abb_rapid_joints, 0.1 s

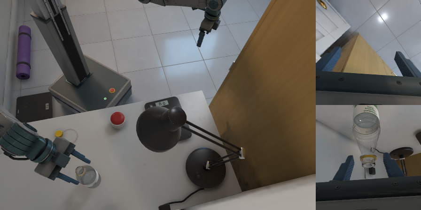R joints 19 50 83 58 -68 -15, 657 -583 203, 62 10 -78, -15 99 0, 59. L joints 45 0 64 0 -109 0, 725 239 142, 0 0 -100, 0 100 0, 110. Torso joints 879. Camera 898 -588 920, -19 42 -89, 85 52 6
T_ROB_R: MoveAbsJ [19.5,50.1,83.5,58.1,-67.6,-14.7], vmax, fine, tool0;
T_ROB_R: g_MoveTo 59.0;
T_ROB_L: MoveAbsJ [45.1,0.0,64.1,0.0,-109.1,0.0], vmax, fine, tool0;
T_ROB_L: g_MoveTo 110.0;
Set_torso [878.8];

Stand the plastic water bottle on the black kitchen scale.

T_ROB_R: MoveAbsJ [19.3,50.3,83.6,58.2,-67.5,-14.5], vmax, fine, tool0;
T_ROB_R: g_MoveTo 54.5;
